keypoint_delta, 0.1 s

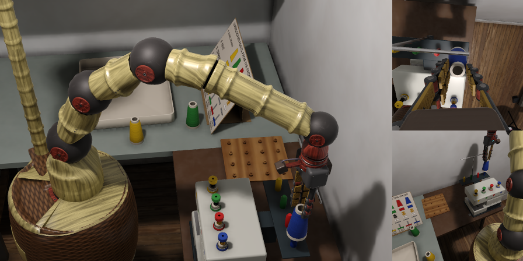R 282 1152 936, -1 100 1, 22 1 -97, 33. Base. Camera 1521, 0 69 73, 100 0 0

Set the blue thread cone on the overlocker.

R500510499501500497499500505 B500500500
